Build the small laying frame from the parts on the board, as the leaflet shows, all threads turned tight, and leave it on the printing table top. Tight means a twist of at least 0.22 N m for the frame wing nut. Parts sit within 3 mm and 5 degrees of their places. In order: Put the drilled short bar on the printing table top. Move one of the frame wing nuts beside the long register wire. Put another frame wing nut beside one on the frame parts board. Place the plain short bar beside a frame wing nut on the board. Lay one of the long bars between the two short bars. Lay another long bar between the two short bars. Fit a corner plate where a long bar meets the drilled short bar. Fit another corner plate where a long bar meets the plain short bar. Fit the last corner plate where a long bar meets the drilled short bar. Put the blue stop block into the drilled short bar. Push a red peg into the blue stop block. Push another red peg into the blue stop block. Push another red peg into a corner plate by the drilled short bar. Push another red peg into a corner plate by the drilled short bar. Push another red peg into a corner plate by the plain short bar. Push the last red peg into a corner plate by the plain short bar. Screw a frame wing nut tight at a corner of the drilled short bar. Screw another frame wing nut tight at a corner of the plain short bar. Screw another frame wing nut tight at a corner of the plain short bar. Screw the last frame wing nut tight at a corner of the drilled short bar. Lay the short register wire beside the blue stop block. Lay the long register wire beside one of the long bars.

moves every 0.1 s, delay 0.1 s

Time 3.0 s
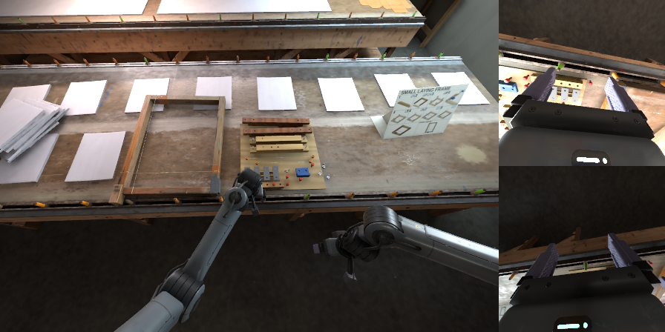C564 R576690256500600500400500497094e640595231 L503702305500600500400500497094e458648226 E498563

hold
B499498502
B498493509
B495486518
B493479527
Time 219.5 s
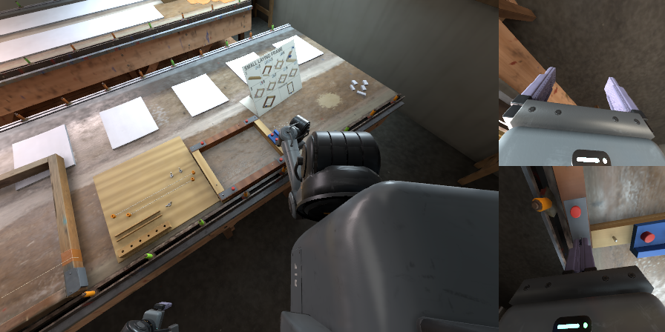C560 R555705385500600500458500591003e549652302 L422720211500600500488500401094e504651176 E417560

R502500500500545500500
R502500500499545500500
R502500500499546500500e504499504
R502500500500546499500e500500499
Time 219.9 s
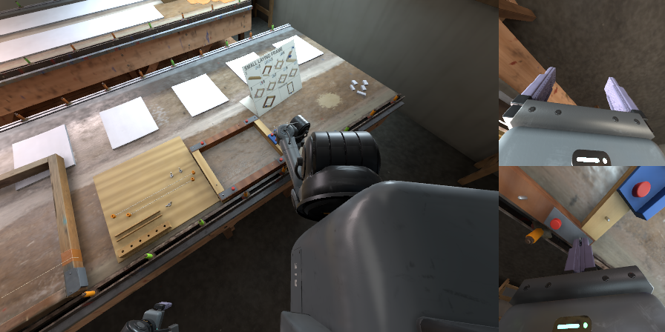C560 R555705385499600499524501597003e552651305 L422720211500600500488500401094e504651176 E417560

R501500500500546499500e501500500
R501500499500543499500
R501500499500527500506
R501500500500511500506
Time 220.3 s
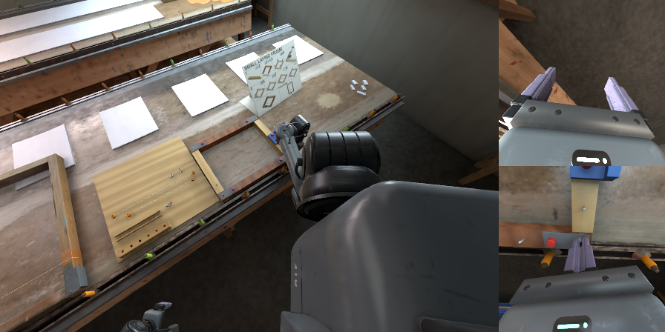C560 R555705385500600500576500565005e552651305 L422720211500600500488500401094e504651176 E417560

hold
hold
hold
hold
hold
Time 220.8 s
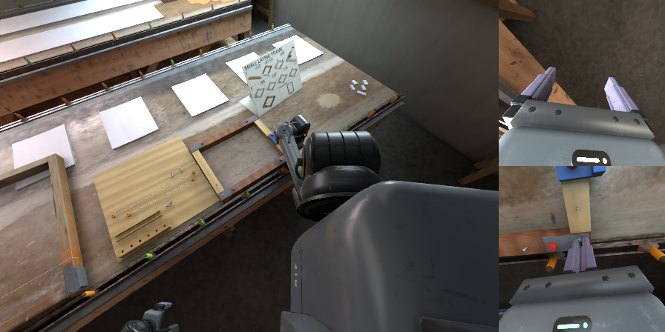C560 R555705385500600500579500562005e553651305 L422720211500600500488500401094e504651176 E417560

R501500500500501500515
hold
hold
hold
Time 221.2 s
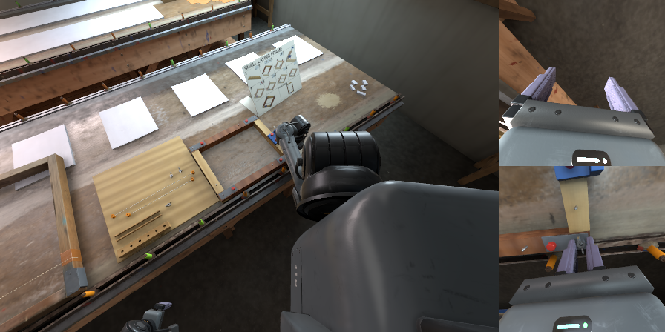C560 R555705385500600500579500561020e552651305 L422720211500600500488500401094e504651176 E417560

hold
hold
R499492500500499500500e506500495
R497485498500497500500e512499492
R490489494500490500500e509500490
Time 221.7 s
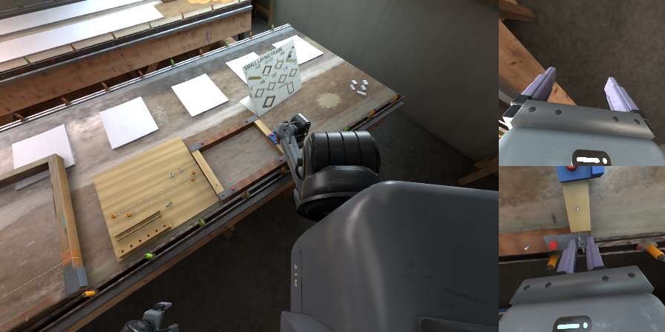C560 R555702385500600500578500563020e555651304 L422720211500600500488500401094e504651176 E417560

R480496491500481500500e501501488
R468499487500471500500
R460500483500463500500
R457500480500459500500
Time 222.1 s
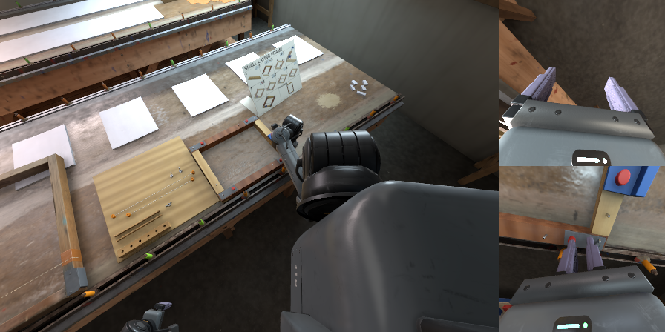C560 R542701379500600500545500589020e555652297 L422720211500600500488500401094e504651176 E417560

R456500480500458500500
R455500481500458501500
R455500481500458501500
R455500480500458500500
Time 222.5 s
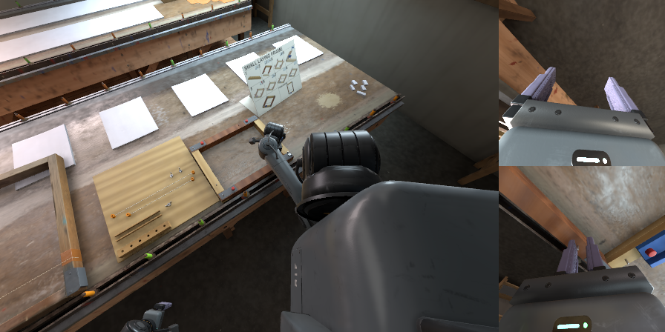C560 R522701371500600500482500598020e554652291 L422720211500600500488500401094e504651176 E417560

R455500480500458500500
R456500481499459501500
R455500481499459501500
R454500480500458501500
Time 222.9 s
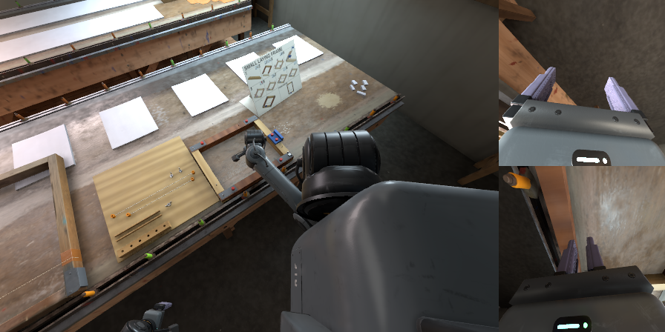C560 R502701362500600500426500568020e552652290 L422720211500600500488500401094e504651176 E417560

R455499481500458500500
R456499481500458500500
R456500481500458501500
R455500480500458501500
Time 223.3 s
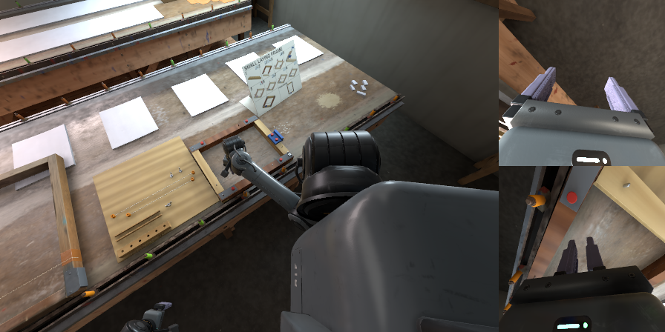C560 R482701353500600500400500508020e547653292 L422720211500600500488500401094e504651176 E417560

R455500480500458500500
R456500481499459500500
R455500481499459501500
R455499480500458501500
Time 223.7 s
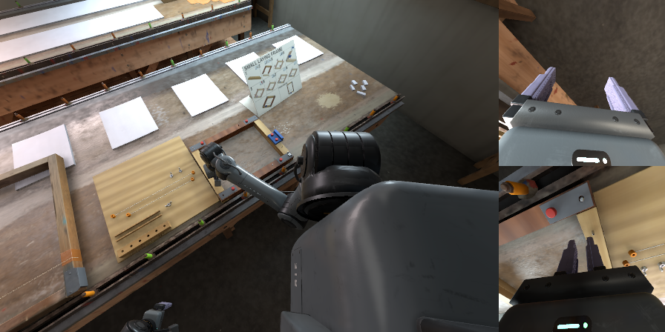C560 R459701344500600500420500440020e537653295 L422720211500600500488500401094e504651176 E417560

R456499479500458500500
R456500480500458500500
R455500481500458501500
R455500481500458501500
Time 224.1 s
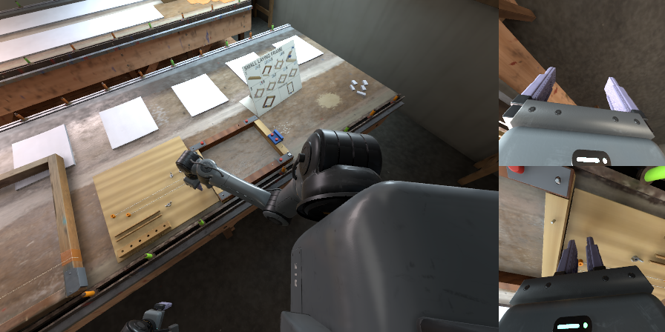C560 R442701336500600500465500406020e524652297 L422720211500600500488500401094e504651176 E417560

R455499480500458500500
R455499480499458500500
R455500481499459501500
R457500481500460501500
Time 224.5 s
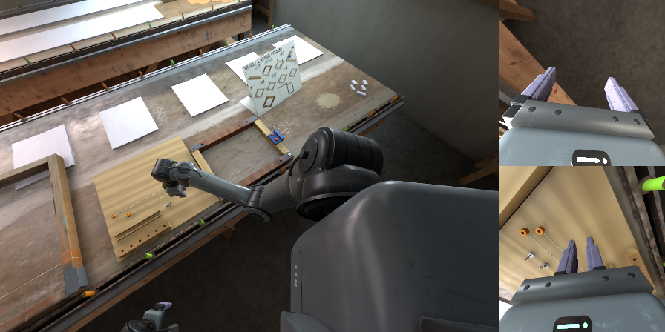C560 R422701327500600500529500404020e508647300 L422720211500600500488500401094e504651176 E417560

R461500483500463500500
R469500487500470500500
R478502490500479501500
R489510494500489501500
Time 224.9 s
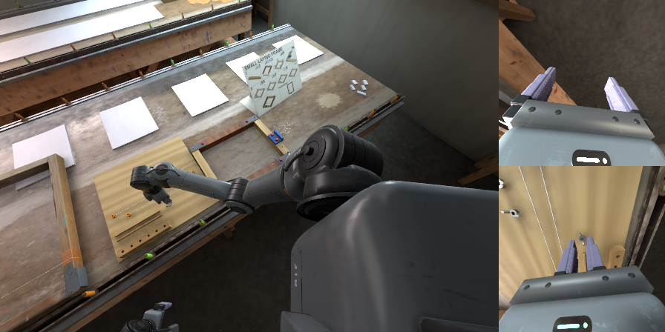C560 R407701321500600500571500429020e495640304 L422720211500600500488500401094e504651176 E417560

R496516498
R500512501500500500500
R500503501
hold
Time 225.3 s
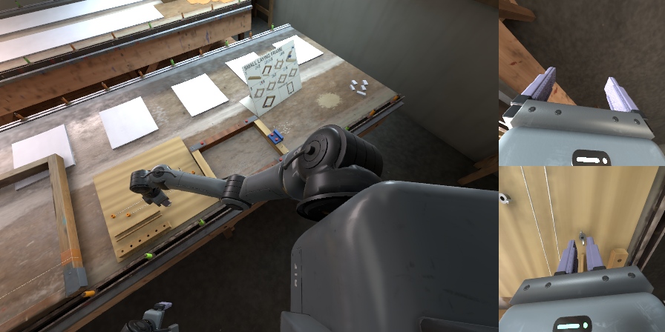C560 R407705321500600500572500430020e494639305 L422720211500600500488500401094e504651176 E417560

hold
R500510499
R500519499499501500500
R500518499
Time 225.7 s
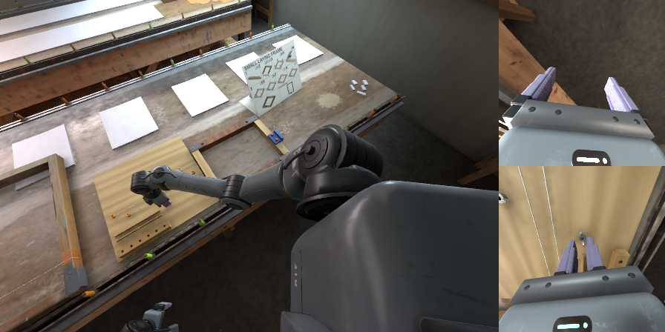C560 R407710321500600500571500430020e493638306 L422720211500600500488500401094e504651176 E417560

R500513500500500500480
R500507500
hold
hold
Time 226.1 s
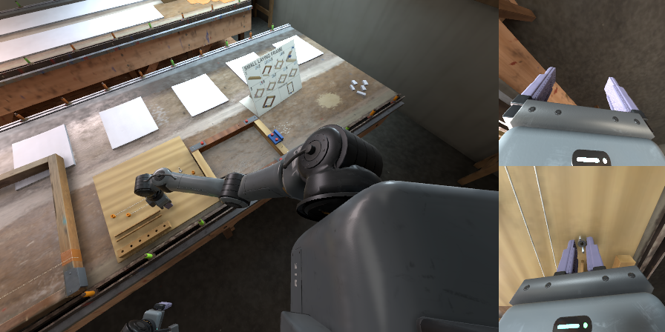C560 R407713320500600500571500430012e492638307 L422720211500600500488500401094e504651176 E417560

hold
hold
hold
hold
R501488500
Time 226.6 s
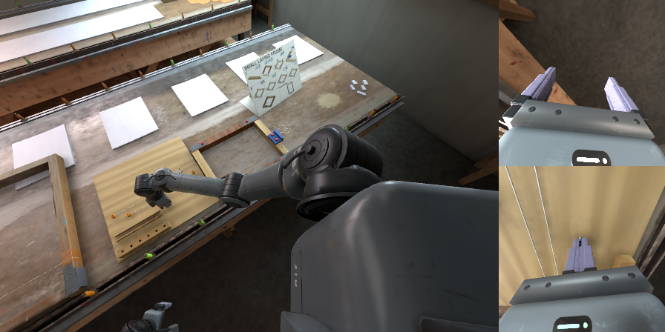C560 R407713320500600500571500430003e493638307 L422720211500600500488500401094e504651176 E417560

R504476499500499500500
R516472498500496500500
R531475496500492500500
R548485495500488500500
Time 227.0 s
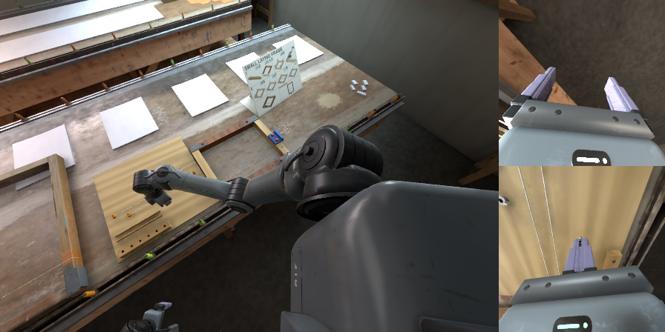C560 R414702320499600500575500434003e501644301 L422720211500600500488500401094e504651176 E417560

R558494494500485499500
R563499493500484499500
R562500493500483499500
R560500493500484499500
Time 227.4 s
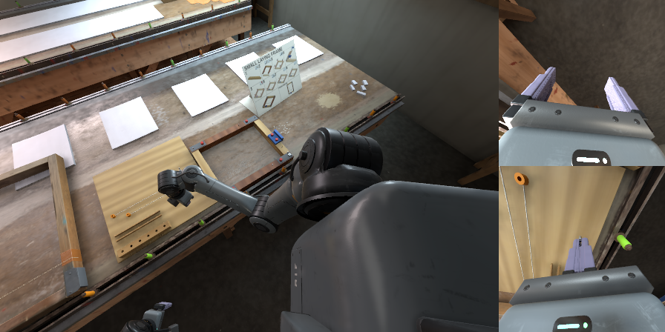C560 R440700317499600500589501454003e521651287 L422720211500600500488500401094e504651176 E417560

R555500494500486499500
R542501495500489499500e531501477
R528500497500492499500e523500486
R513500499e512499494
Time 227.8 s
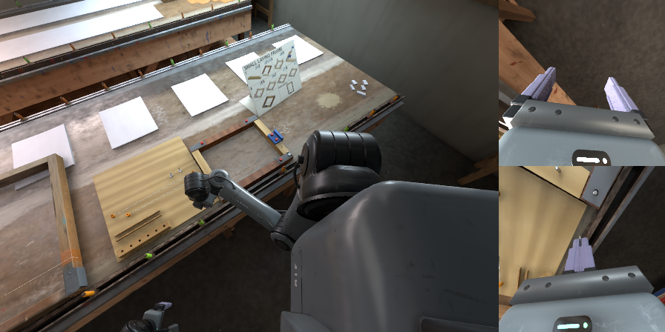C560 R459700315500600500595500469003e535652277 L422720211500600500488500401094e504651176 E417560

Re504499498
hold
R500500500
hold
Re505501502
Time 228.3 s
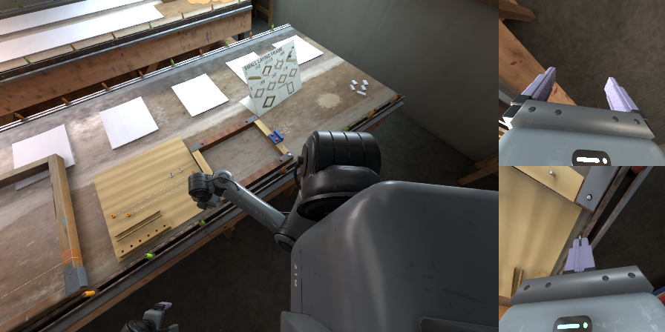C560 R460700315500600500595500470003e536652276 L422720211500600500488500401094e504651176 E417560

Re509501506
Re511501508
R500500500e511501508
Re508501506
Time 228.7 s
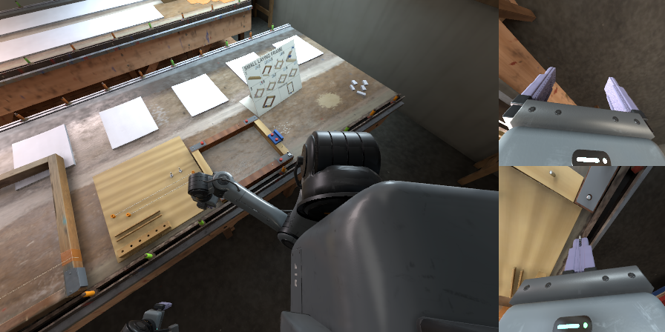C560 R460700315500600500595500470003e540653279 L422720211500600500488500401094e504651176 E417560

hold
hold
B500500499
B501499490
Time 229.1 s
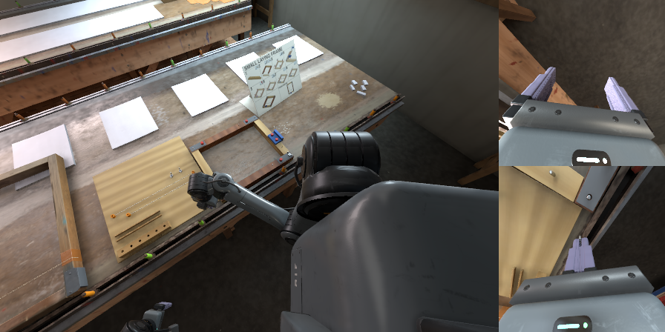C560 R460700314500600500595500470003e541653280 L422720211500600500488500401094e504651176 E417560

B503496475
B504495462
B503497460
B501500471
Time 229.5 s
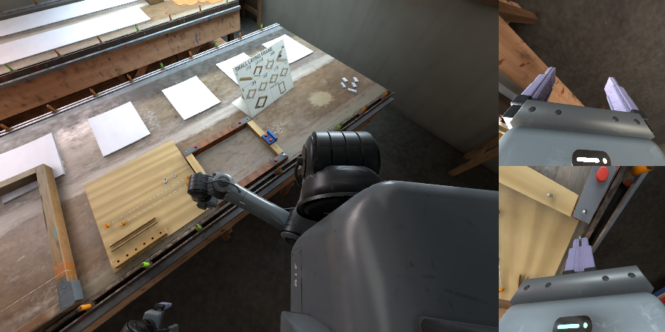C560 R467697318500600500594500467003e547650280 L426717216500600500485500401094e506648178 E417560

B500501488
hold
hold
hold
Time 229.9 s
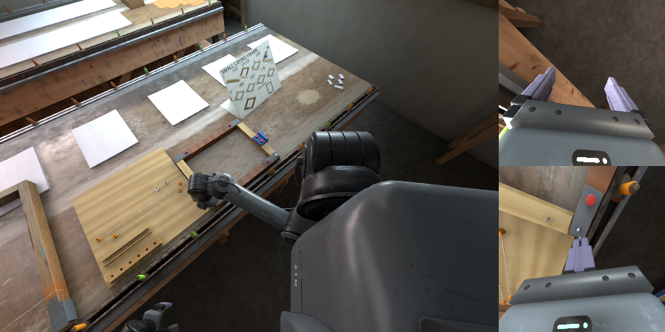C560 R459698315500600500596500471003e540651282 L423719211500600500489500401094e505650177 E417560

hold
hold
hold
hold
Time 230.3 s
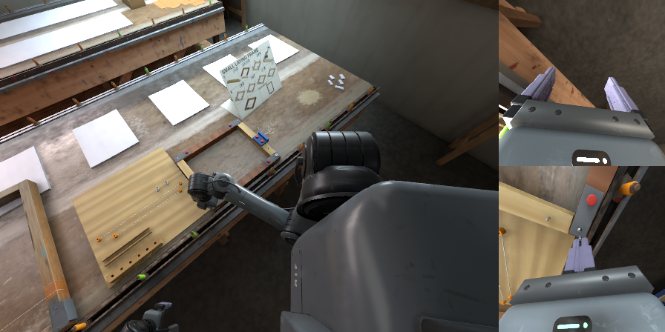C560 R459698315500600500596500471003e540651281 L423719211500600500489500401094e505650177 E417560

R501502507
R503505513
R502506512
R501505506
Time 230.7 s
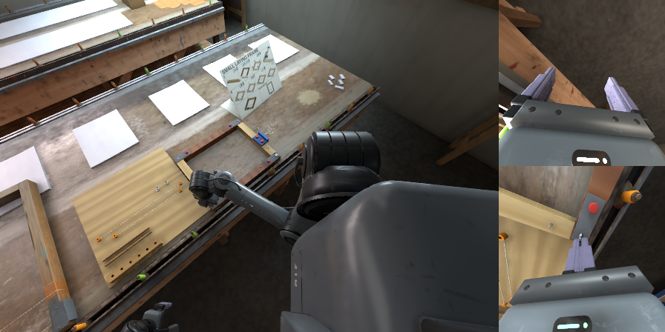C560 R460700319500600500596500471003e540652282 L423719212500600500489500401094e505650177 E417560

R500505502
R501505501
R501504500
R500504500500504500500
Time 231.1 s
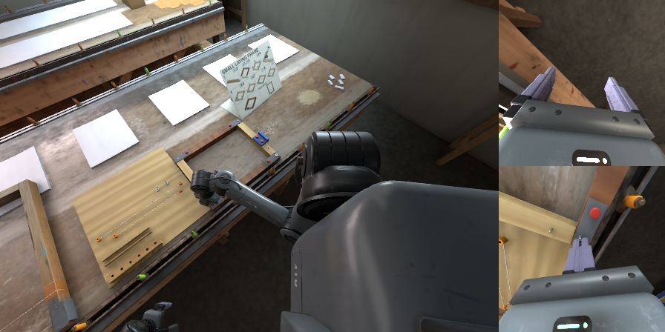C560 R460702319500600500596500471003e540652283 L423719211500600500489500401094e505650177 E417560

R500504500500525500500
R500504500500547500500
R501502501501557500500
R501501501500555500500
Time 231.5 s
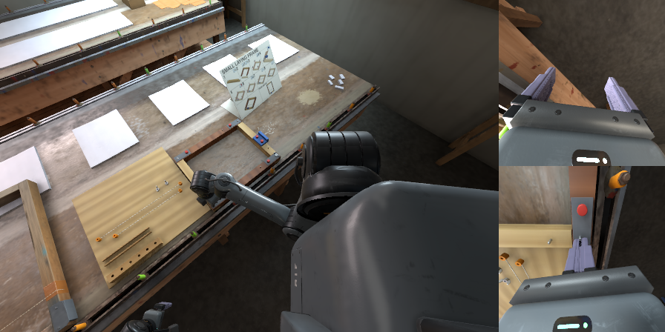C560 R460703320500600500555500416003e543652286 L423719211500600500489500401094e505650177 E417560

R501501500500534500500
hold
R500501500500502500500
hold
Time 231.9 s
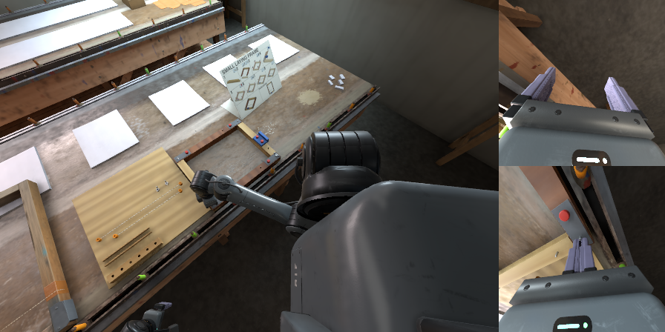C560 R460703320500600500536500407003e544652287 L423719211500600500489500401094e505650177 E417560

hold
R500500500500524500500
R500500500500549500500
R500500500500557500500
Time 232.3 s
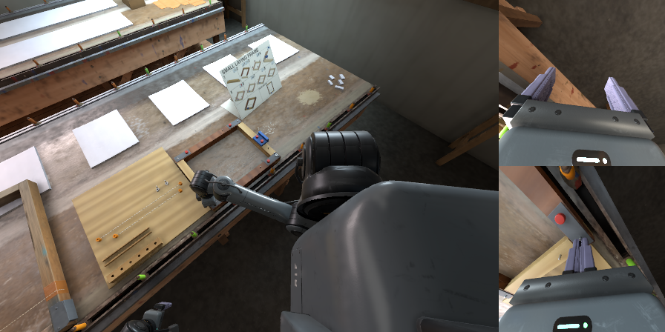C560 R460703320500600500500500400003e545652289 L423719211500600500489500401094e505650177 E417560

R500500499500558500500
R500500499500558500500
R500500499500558500500
R500500499500559500500
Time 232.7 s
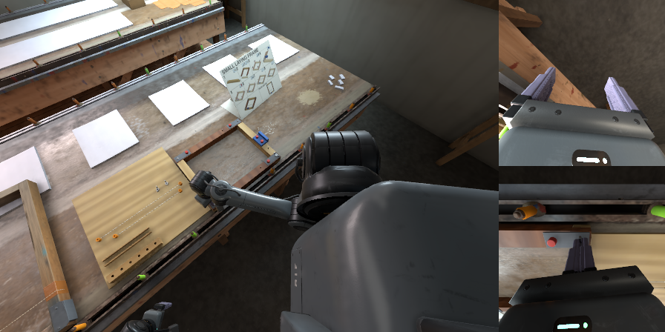C560 R460703320500600500423500437003e546652295 L423719211500600500489500401094e505650177 E417560

R500500499500559500500
R500500499500558500500
R500500499499550500533
R499500499499509500500
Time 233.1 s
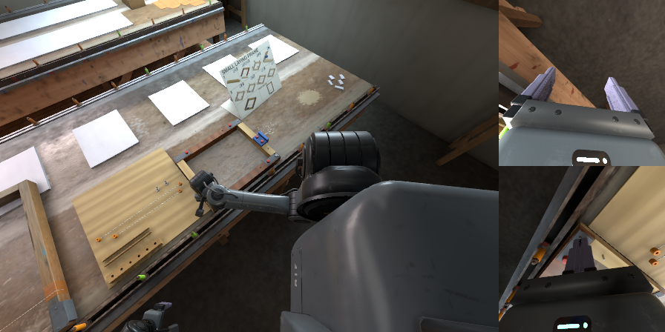C560 R460703320500600500401500516003e545652300 L423719211500600500489500401094e505650177 E417560

R499500499500465500500
R499500499500445500500
R500500500500441500500
R500500501500441500500
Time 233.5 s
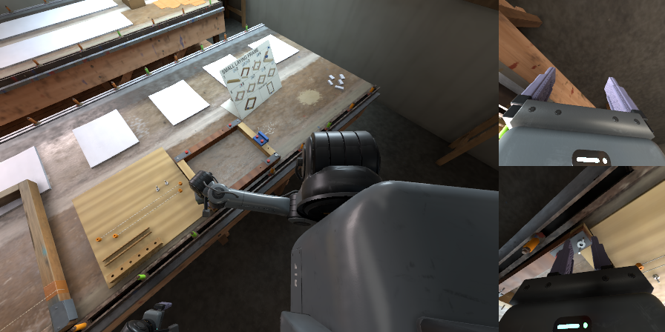C560 R460703320500600500420500440036e546652296 L423719211500600500489500401094e505650177 E417560

R500500500499442500500
R500500500499441500500
R500500500500441501500
R500500500500442501500
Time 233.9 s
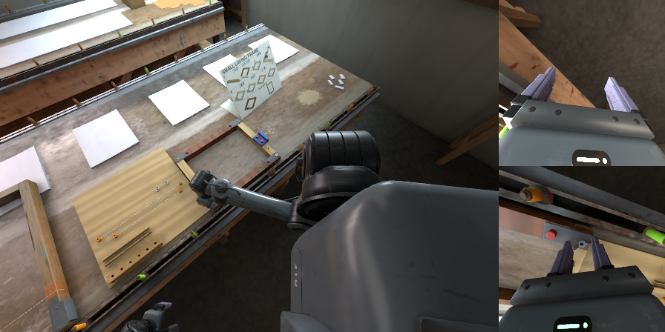C560 R460703320500600500486500401036e545652290 L423719211500600500489500401094e505650177 E417560

R500500500500442500500
R500500500500442500500
R500500500500441500464
R500500500500442500500
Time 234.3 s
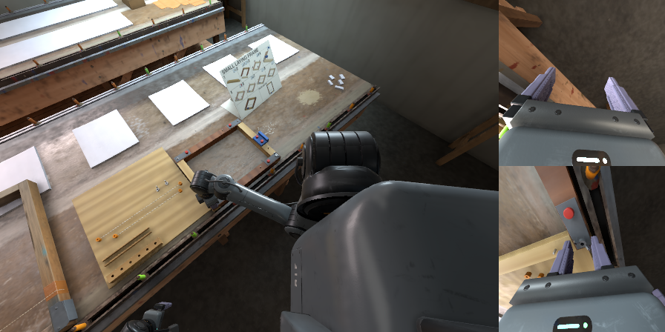C560 R460703319500600500568500427036e543652286 L423719211500600500489500401094e505650177 E417560

R500500500500450500500
R500500500500491500500
R500500500500536500500
R500500501500556500500
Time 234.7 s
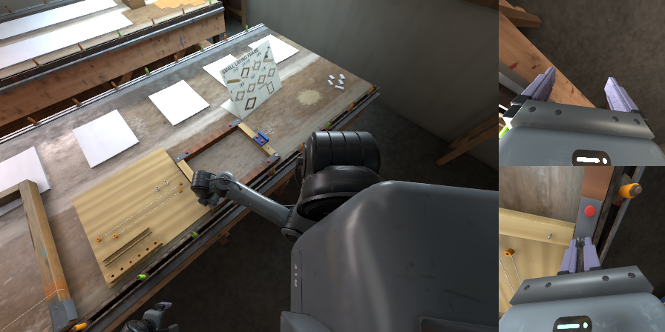C560 R460703319500600500579500438003e542652285 L423719211500600500489500401094e505650177 E417560

R500500500500559500500
R500500500500559500500
R500500500500559500500
R500500500500559499500
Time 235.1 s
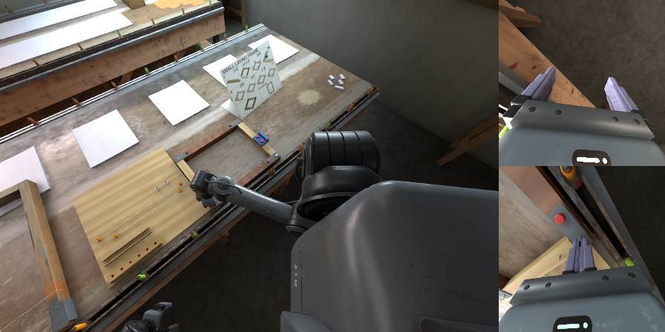C560 R460703319500600500489500401003e545652289 L423719211500600500489500401094e505650177 E417560

R500500500500558499500
R500500500500558500500
R500500500500558500500
R500500500500558500500
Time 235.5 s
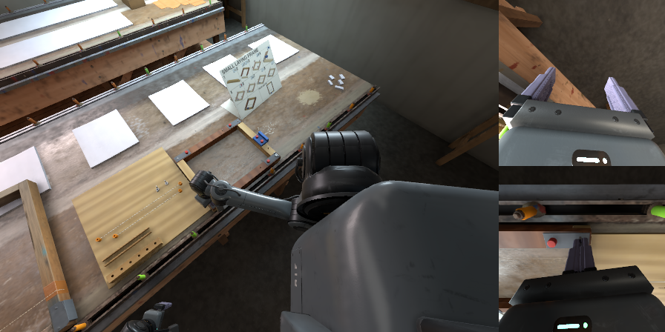C560 R460703320500600500422500437003e546652294 L423719211500600500489500401094e505650177 E417560

R500500500500559500500
R500500500500559500500
R500500500500550500533
R500500500500508500500
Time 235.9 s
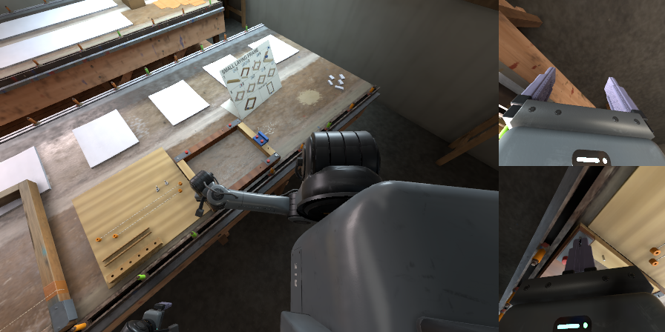C560 R460703320500600500401500517003e545652300 L423719211500600500489500401094e505650177 E417560

R500500500500464500500
R500500499500445500500
R500500499500442500500
R500500500500441500500
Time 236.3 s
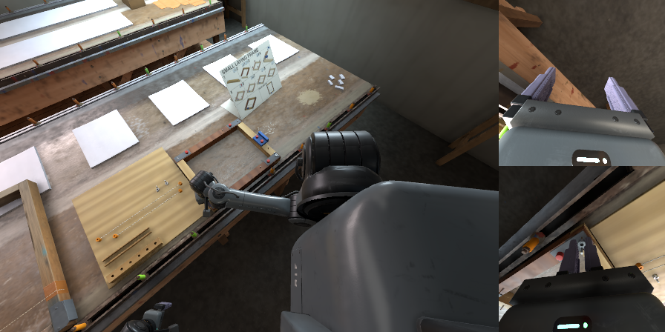C560 R460703319500600500413500450030e546652295 L423719211500600500489500401094e505650177 E417560

R500500501500441500500
R500500500500442500500
R500500500500442500500
R500500500500442500500
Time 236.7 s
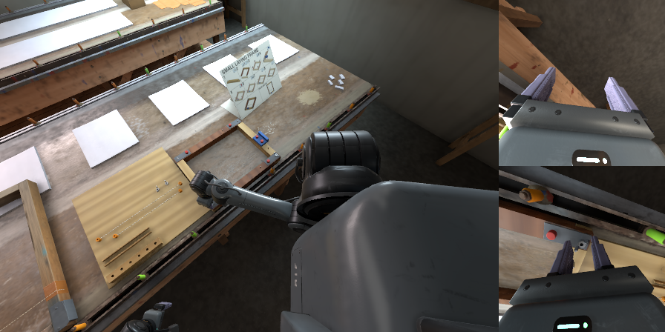C560 R460703319500600500485500401036e546652290 L423719211500600500489500401094e505650177 E417560

R500500500500441500500
R500500500500441500500
R500500500500442500464
R500500500500442500500
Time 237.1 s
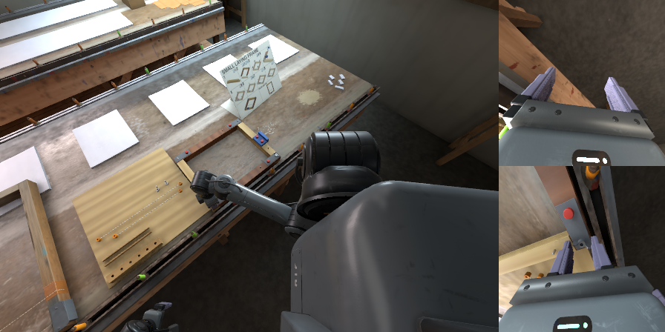C560 R460703319500600500568500427036e543652286 L423719211500600500489500401094e505650177 E417560

R500500500500450500500
R500500500500491500500
R500500500500536500500
R500500501500556500500
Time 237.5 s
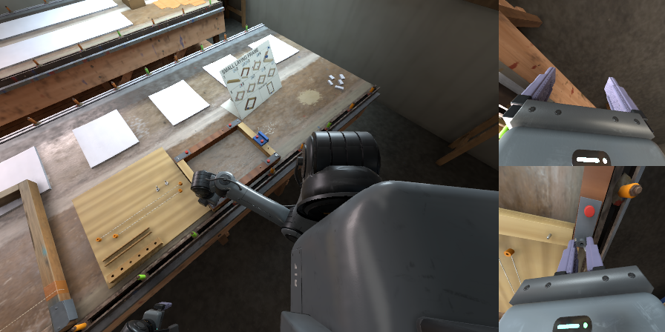C560 R460703319500600500579500438005e542652285 L423719211500600500489500401094e505650177 E417560

R500500501500559500500
R500500500500559500500
R500500500500558500500
R500500500500558499500
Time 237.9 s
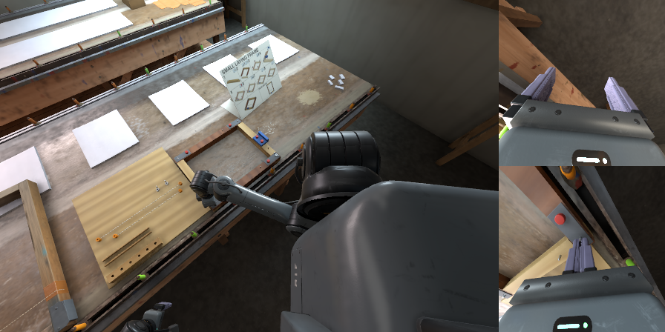C560 R460703320500600500501500400003e545652289 L423719211500600500489500401094e505650177 E417560

R500500500500558499500
R500500500500559500500
R500500499500559500500
R500500499500558500500
